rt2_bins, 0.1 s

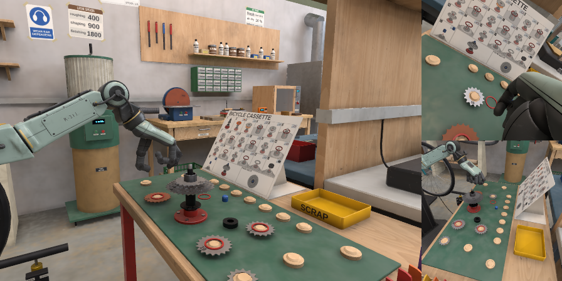R 527 190 104, 0 5 -100, 100 9 0, 31, tips 21 21 133, 22 89 131, 8 53 89, -13 48 80. Base. Camera 456 -625 340, 27 95 -18, 96 -28 0

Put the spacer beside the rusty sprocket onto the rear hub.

0 127 130 113 131 128 127 201 128 129 128 128 127 128 128 128 128 128 128 128 128 128 128
